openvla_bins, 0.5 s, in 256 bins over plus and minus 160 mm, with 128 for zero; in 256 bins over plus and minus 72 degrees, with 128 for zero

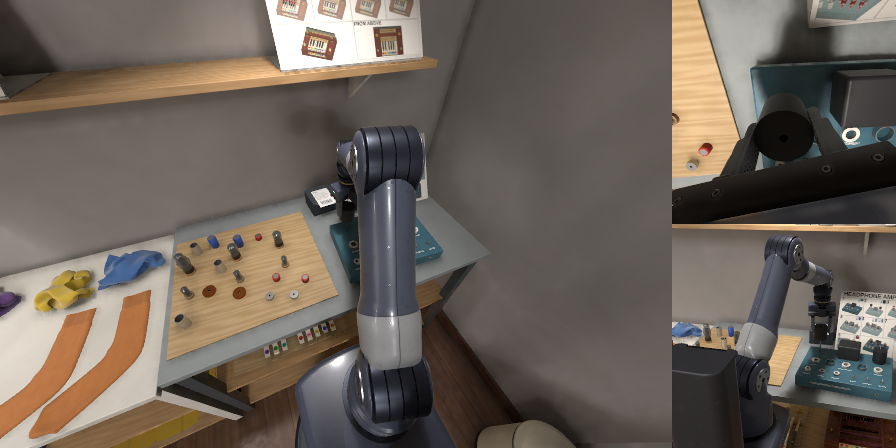R 40 -50 819, 0 70 72, 85 -38 37, 55. Base. Camera 1567, 0 -70 -72

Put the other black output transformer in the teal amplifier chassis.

128 133 133 128 128 128 101 128 128 128
